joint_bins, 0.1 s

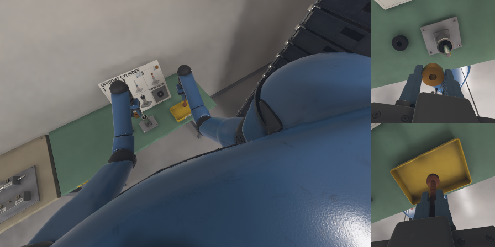R joints 11 24 82 0 -106 0, 569 -309 1021, 0 0 -100, -19 -98 0, 11. L joints -21 32 77 0 -110 -3, 579 23 1067, -1 0 -100, -41 -91 0, 36. Torso joints 845. Base. Camera 84 -32 1750, 38 -22 -90, -51 -86 0

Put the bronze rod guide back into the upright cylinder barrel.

128 128 128 128 128 128 0 126 132 119 128 133 130 71 128 128 128 128
